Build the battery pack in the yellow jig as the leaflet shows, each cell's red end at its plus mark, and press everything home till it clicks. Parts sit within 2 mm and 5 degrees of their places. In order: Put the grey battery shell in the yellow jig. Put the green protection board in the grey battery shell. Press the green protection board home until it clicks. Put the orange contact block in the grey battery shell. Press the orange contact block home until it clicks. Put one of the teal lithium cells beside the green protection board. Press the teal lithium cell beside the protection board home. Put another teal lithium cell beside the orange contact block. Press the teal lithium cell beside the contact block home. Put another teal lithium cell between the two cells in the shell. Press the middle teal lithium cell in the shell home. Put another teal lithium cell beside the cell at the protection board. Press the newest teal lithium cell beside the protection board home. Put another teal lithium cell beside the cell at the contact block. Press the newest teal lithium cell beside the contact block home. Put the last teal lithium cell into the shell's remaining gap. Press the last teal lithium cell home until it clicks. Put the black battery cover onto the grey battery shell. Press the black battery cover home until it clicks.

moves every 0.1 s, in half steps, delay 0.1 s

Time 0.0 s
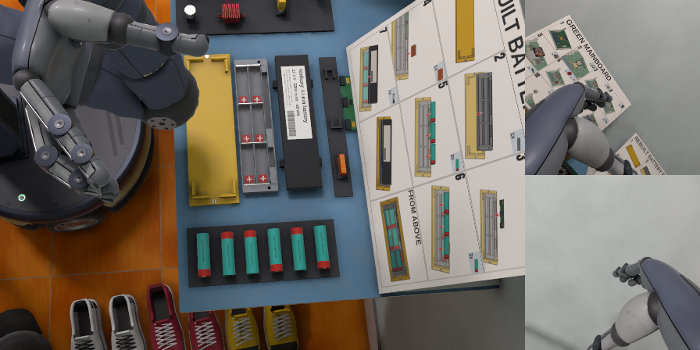C573 R484585285586490450449498414096t515488623i521606624m504606625r487607622l472604602e476669326 L494615426565493425424497435096t515512623i521394624m504394625r487393622l472396602e415665503

hold
B497500494
B490500479
R496500498 L498498497 B481501461
R491500494 B474501449
B472501446
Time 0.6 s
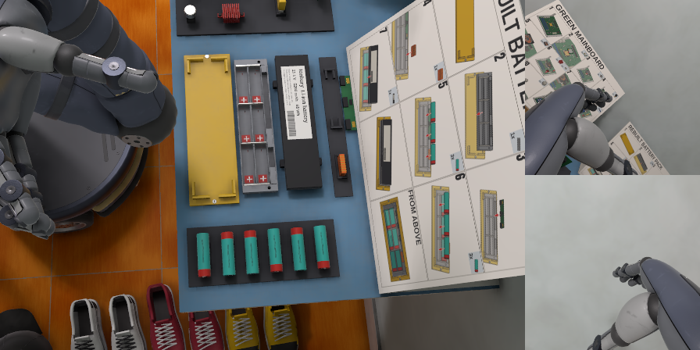C573 R467585273580490441440498420096t515488623i521606624m504606625r487607622l472604602e463669314 L491615412557494418418497443096t515512623i521394624m504394625r487393622l472396602e421665497

R496498498 B476501451
L502502503 B483501465
R507500505 B492500485
R508500506 L504502504
R507500505 L503502506
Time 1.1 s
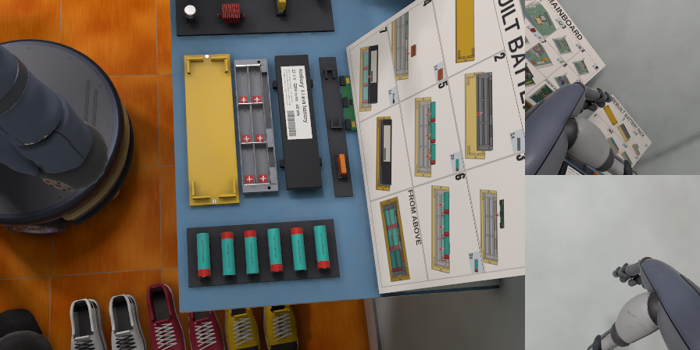C573 R446585262573490433432498426096t515488623i521606624m504606625r487607622l472604602e448668304 L485615397548494413412497452096t515512623i521394624m504394625r487393622l472396602e425665490

hold
hold
hold
hold
hold
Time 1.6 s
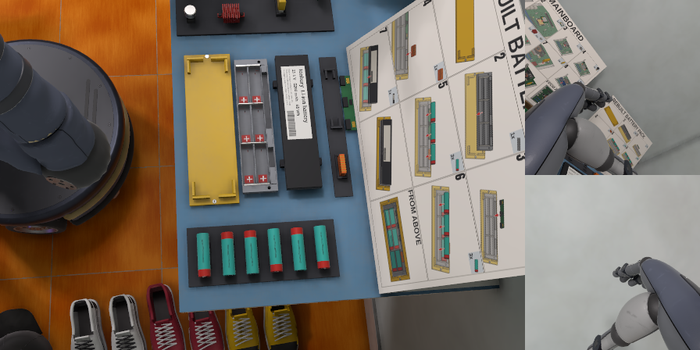C573 R447585262573490433432498426096t515488623i521606624m504606625r487607622l472604602e448669304 L485615398548494413412497452096t515512623i521394624m504394625r487393622l472396602e425665490

Rm500499500
Ri498500500m500488501r500494501l500499500
Ri496500500m500457488r500467498l502482507
Ri495500500m502442464r502438474l505451500
Rm502456455r502444453l507437474
Ri498500500m502480465r503469452l505456455
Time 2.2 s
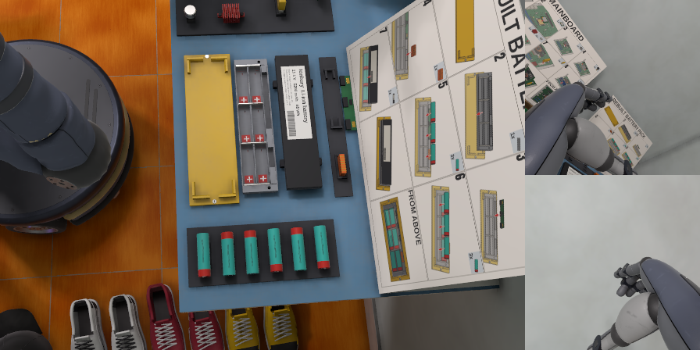C573 R447585262573490433432498426076t515488623i517605624m505554603r487556609l474569608e448669304 L485615398548494413412497452096t515512623i521394624m504394625r487393622l472396602e425665490

Rl503484459
Rm500498493l500500480
Rm500499495l501500496
Rr501500498l501500498
R507498502498498504500
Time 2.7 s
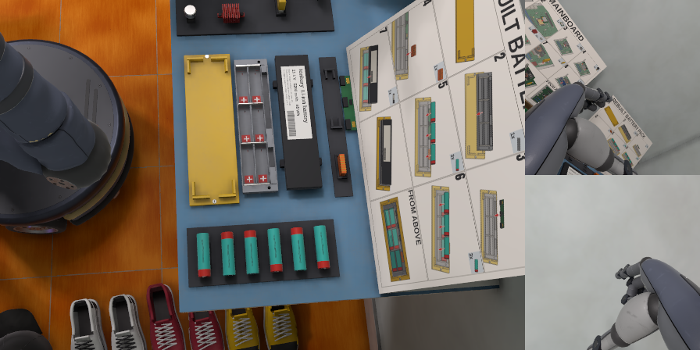C573 R447585262573490433432498426072t515488623i516606624m506543575r490539570l479539562e448669304 L485615398548493413412497452096t515512623i521394624m504394625r487393622l472396602e425665490

R518496505494494511500r500500498
R531492510489490518500r500500498l500500499
R546492515486488526500
R560492521483484535500e496500484
R571494527477478543500r500501499e494500478
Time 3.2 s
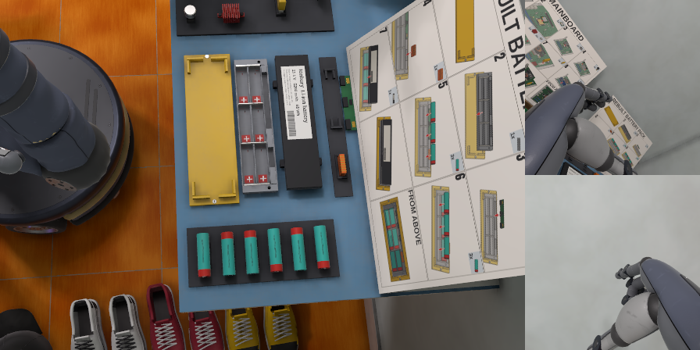C573 R456583265580497440440481422072t515488623i516606624m506543574r490539567l479539560e447669302 L485615398548493413412497452096t515512623i521394624m504394625r487393622l472396602e425665490

R580498535471476548500e492502480
R590506542465474554500
R597516550460470560500
R599526556456468564500
R599538561450466567500
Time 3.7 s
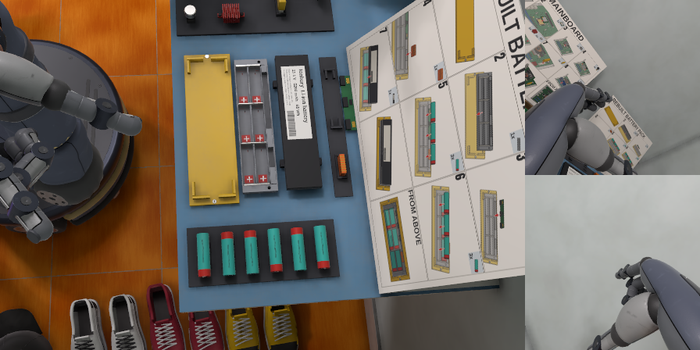C573 R481586277586526457482435426072t515488623i516606624m506543574r490540567l479539560e445669297 L485615398548494413412497452096t515512623i521394624m504394625r487393622l472396602e425665490

R597552565446462571500
R593566567443458571500
R585578569439454569500e486500472
R573590569437452568500e486500475
R561600567439448567500e484498471
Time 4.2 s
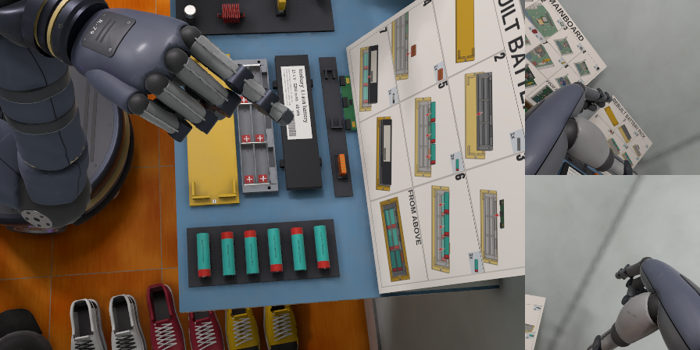C573 R506605295571560463555420477072t515488623i515606624m506543574r490540567l479539560e441669289 L485615398548494413412497452096t515512623i521394624m504394625r487393622l472396602e425665490

R548606562440442562500e483498469
R536610557442438558500e482500471
R525612551446436554500e482500471
R515614546454434547500
R506612543461432541500
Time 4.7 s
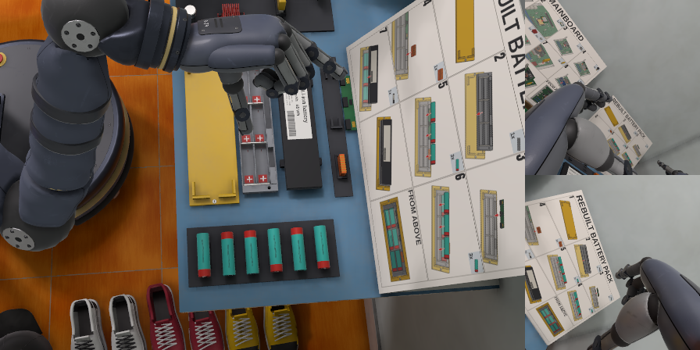C573 R516636310554574460580469551072t515488623i515606624m506543574r490540567l479539560e436669281 L485615398548494413412497452096t515512623i521394624m504394625r487393622l472396602e425665490

R499608541470432535500
R493602536480434532500e480502478
R489594532486438526500e480500475
R485584528495444521500e481500479
R483572523499450517500e481502482
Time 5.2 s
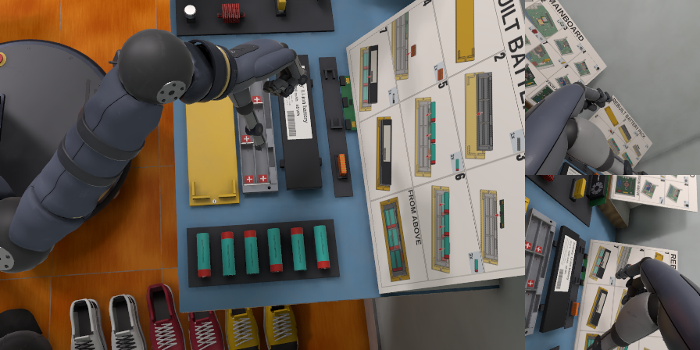C573 R515664321551582474538506592072t515488623i515606624m506543574r490540567l479539560e431669275 L485615398548494413412497452096t515512623i521394624m504394625r487393622l472396602e425665490

R482562519504456513500e484500485
R482552516507464510500e485502487
R485542511507470507500e488500487
R485534508508476506500e491500490
R488526505507482505500e490500492
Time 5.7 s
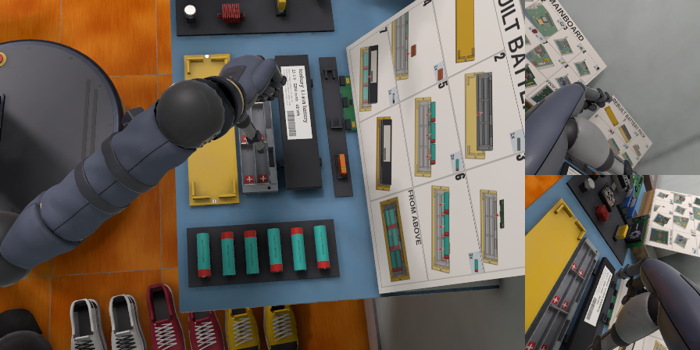C573 R510680326548587495502504600072t515488623i515606624m506543574r490540567l479539560e427669272 L485615398548494413412497452096t515512623i521394624m504394625r487393622l472396602e425665490

R493518504506488503500e495500494
R496510504504492502500e496500496
R499506501
R500502500500498500500
hold
